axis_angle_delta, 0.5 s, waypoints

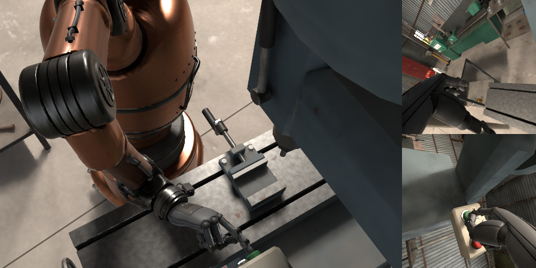R 327 -559 1153, 54 -74 -40, 61 2 79, 0, tips 27 66 79, 24 92 102, 5 34 54, -8 31 49. L 593 -78 1310, 0 0 -100, -100 0 0, 81, tips 13 10 103, 18 -89 104, 3 -89 105, -11 -90 102. Camera 309 -730 1873, -6 49 -87, 99 13 0

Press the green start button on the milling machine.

right position: -0.4 0.2 -0.1; rotation: 0.47 0.78 -0.41 0.3; thumb: 0.0 0.0 0.0; index: 0.0 -0.1 0.0; middle: 0.0 0.0 0.0; ring: 0.0 0.0 0.0
left position: 0.0 0.0 0.0
